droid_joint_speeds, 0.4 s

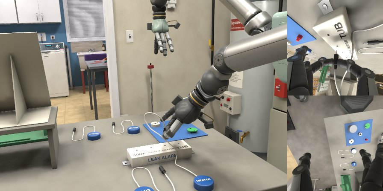R joints -25 144 27 90 -79 47 30, 520 -396 315, 0 0 -100, 0 100 0, 126, tips 0 -76 145, 23 103 129, 0 74 147, -23 103 129. L joints 99 32 -111 106 -38 -22 43, 631 15 79, 53 -39 -75, 46 88 -13, 6, tips 0 14 129, 23 -78 145, 0 -9 132, -23 -77 145. Torso joints 614. Base. Camera 856 758 391, -20 -95 -23, -97 22 -4

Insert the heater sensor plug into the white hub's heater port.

[0.00, 0.00, 0.00, 0.00, 0.00, 0.00, 0.00, 0.00, 0.000, 0.000, 0.000, 0.000, 0.000, 0.000, 0.000, 0.000, 0.000, 0.000, 0.000, 0.000, 0.01, -0.07, -0.05, -0.01, 0.00, -0.10, -0.19, 1.00, 0.000, 0.012, 0.014, 0.000, 0.003, 0.001, 0.000, -0.018, 0.027, 0.000, 0.002, 0.001, 0.000, 0.000, 0.000, 0.000]
